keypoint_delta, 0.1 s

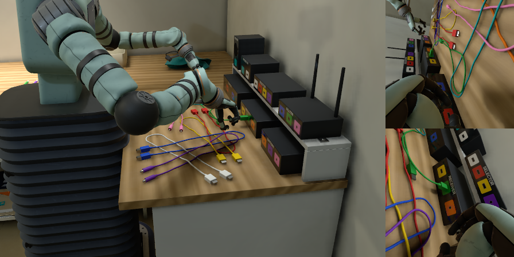R 108 470 996, 24 96 -11, 70 -10 71, 7, tips 14 25 90, 15 54 91, 5 36 62. L 29 459 1488, 50 85 16, -31 0 95, 7, tips 14 -25 90, 15 -54 91, 5 -36 63. Base. Camera 531, -1 43 90, 100 2 0

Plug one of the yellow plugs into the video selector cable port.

R509504462486499490495499478t500499500i500500500m500500500 L500500500498500504501500496t500500500i500500500m500500500 B500500500
